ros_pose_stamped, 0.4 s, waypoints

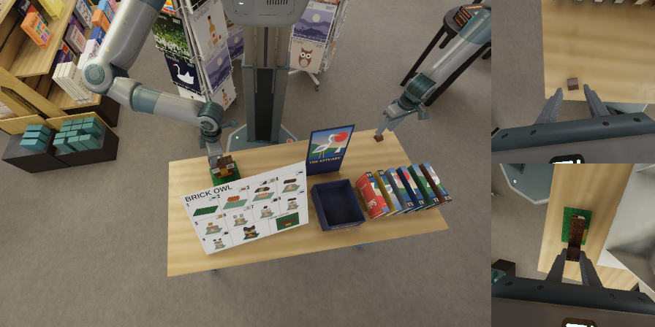R 469 -167 142, 7 -16 -98, 91 42 0, 31. L 199 567 66, 0 0 -100, 46 -89 0, 52. Base. Camera 863 59 910, -46 -10 -88, -12 99 -5
right_pose: {position: {x: 0.4686, y: -0.1673, z: 0.1425}, orientation: {x: 0.534, y: 0.840, z: -0.049, w: 0.075}}
right_gripper: {position: 0.0307}
left_pose: {position: {x: 0.1990, y: 0.5670, z: 0.0660}, orientation: {x: -0.972, y: -0.235, z: -0.001, w: 0.001}}
left_gripper: {position: 0.0518}
base: {forward: 0.0000, left: 0.0000, turn_left: 0.000}

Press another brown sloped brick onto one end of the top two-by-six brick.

right_pose: {position: {x: 0.4685, y: -0.1672, z: 0.1267}, orientation: {x: 0.534, y: 0.841, z: -0.048, w: 0.075}}
right_gripper: {position: 0.0207}
left_pose: {position: {x: 0.1988, y: 0.5671, z: 0.0659}, orientation: {x: -0.972, y: -0.235, z: -0.001, w: 0.001}}
base: {forward: 0.0000, left: -0.0001, turn_left: 0.000}
